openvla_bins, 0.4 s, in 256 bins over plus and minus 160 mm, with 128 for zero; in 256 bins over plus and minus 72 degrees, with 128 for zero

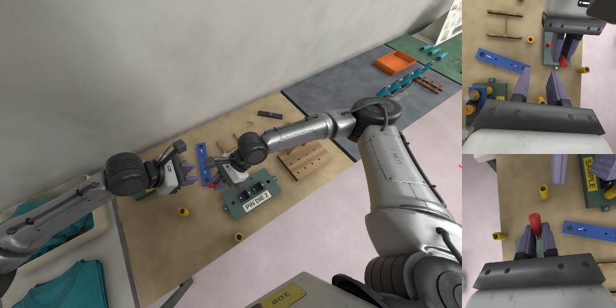R -44 99 517, -60 66 45, -53 -75 40, 15. L -126 63 478, 60 11 80, 41 81 -42, 31. Base. Head -24 62. Camera 700, 0 -46 -89

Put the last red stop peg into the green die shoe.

102 103 132 125 129 140 0 128 128 128 128 128 128 85 128 128 128 128 128
